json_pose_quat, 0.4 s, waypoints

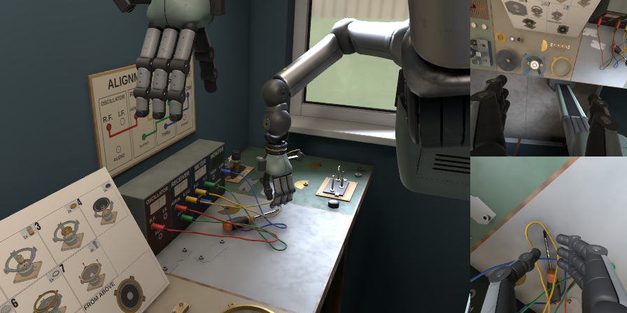R 435 -305 56, 0 0 -100, -81 59 0, 26, tips 0 -22 145, 23 21 147, 0 21 146, -23 21 146. L 402 271 495, 0 0 -100, 0 -100 0, 126, tips 0 76 145, 23 -74 147, 0 -74 147, -23 -74 147. Base. Camera 139 767 622, 34 -87 -37, -93 -36 0
{"right": {"position": [0.435, -0.305, 0.056], "rotation": [0.002, 0.452, -0.892, 0.001], "gripper": 0.026, "thumb": [0.000, -0.022, 0.145], "index": [0.023, 0.021, 0.147], "middle": [0.000, 0.021, 0.146], "ring": [-0.023, 0.021, 0.146]}, "left": {"position": [0.402, 0.271, 0.495], "rotation": [0.000, 1.000, 0.001, -0.001], "gripper": 0.126, "thumb": [0.000, 0.076, 0.145], "index": [0.023, -0.074, 0.147], "middle": [0.000, -0.074, 0.147], "ring": [-0.023, -0.074, 0.147]}, "base": [0.000, 0.000, 0.000]}

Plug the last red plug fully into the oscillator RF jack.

{"right": {"position": [0.435, -0.303, 0.056], "middle": [0.000, 0.021, 0.147]}, "left": {"position": [0.402, 0.272, 0.495]}}
